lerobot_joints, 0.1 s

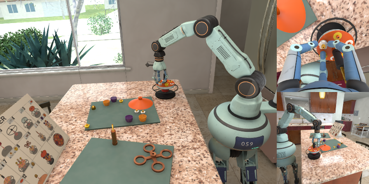R joints 131 40 83 4 61 100, -383 -436 1042, 0 1 -100, -60 80 1, 31, tips 0 -24 147, 20 12 146, -20 12 147. Torso joints 302. Base. Camera 962 -527 1590, -91 -4 -42, -2 100 -6
{"j1.pos": 130.8, "j2.pos": 40.2, "j3.pos": 83.0, "j4.pos": 4.5, "j5.pos": 61.4, "j6.pos": 100.2, "grip.pos": 22, "thumb_x.pos": 0.0, "thumb_y.pos": -24.0, "thumb_z.pos": 146.7, "index_x.pos": 19.9, "index_y.pos": 11.6, "index_z.pos": 146.4, "middle_x.pos": -19.9, "middle_y.pos": 11.6, "middle_z.pos": 146.6, "t1.pos": 302.3, "forward.pos": 0.0, "left.pos": 0.0, "turn_left.pos": 0.0}

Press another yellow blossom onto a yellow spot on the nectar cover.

{"j1.pos": 130.9, "j2.pos": 40.0, "j3.pos": 82.8, "j4.pos": 4.5, "j5.pos": 61.8, "j6.pos": 100.4, "grip.pos": 23, "thumb_x.pos": 0.0, "thumb_y.pos": -25.1, "thumb_z.pos": 147.0, "index_x.pos": 21.4, "index_y.pos": 12.5, "index_z.pos": 146.8, "middle_x.pos": -21.5, "middle_y.pos": 12.6, "middle_z.pos": 147.0, "t1.pos": 302.3, "forward.pos": 0.0, "left.pos": 0.0, "turn_left.pos": 0.0}
